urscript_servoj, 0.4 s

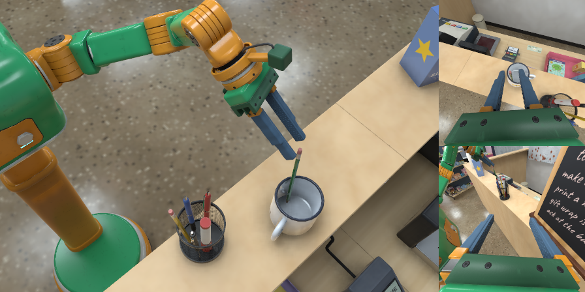R joints 70 93 -22 102 -37 80 -16, 324 -206 207, 48 77 -42, 79 -59 -18, 80. L joints 116 49 -68 67 -115 95 33, 511 348 188, 68 19 -71, 35 -93 9, 30. Torso joints 941. Camera 679 31 753, -37 35 -86, 66 75 2
servoj([1.2197, 1.6201, -0.3829, 1.7883, -0.6536, 1.4013, -0.2850]) # right
rq_move(0) # right
servoj([2.0172, 0.8596, -1.1868, 1.1614, -2.0030, 1.6563, 0.5677]) # left
rq_move(158) # left
set_torso([0.941])

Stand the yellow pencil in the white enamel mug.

servoj([1.2193, 1.6151, -0.3818, 1.7863, -0.6585, 1.4028, -0.2832]) # right
servoj([2.0899, 0.7861, -1.1603, 1.3164, -1.9222, 1.8355, 0.6250]) # left
